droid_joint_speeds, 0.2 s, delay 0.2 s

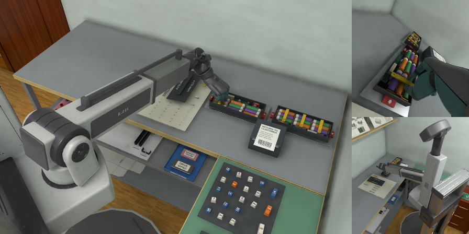R joints -17 77 199 -41 -76 95, 744 88 45, 3 -4 -100, 37 -93 5, 0, tips 15 39 121, 16 64 122, 7 34 79, -8 30 71, -17 31 63. Torso joints 692. Base. Camera -8 -618 1030, 40 55 -73, 80 -60 -2

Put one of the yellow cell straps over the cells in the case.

[0.00, -0.01, 0.001, 0.00, 0.01, 0.01, 1.00, 0.000, 0.000, 0.000, 0.000, 0.000, 0.000, 0.000, 0.000, 0.000, 0.000, 0.000, 0.000, 0.000, 0.000, 0.000, 0.000, 0.000, 0.000, 0.00]
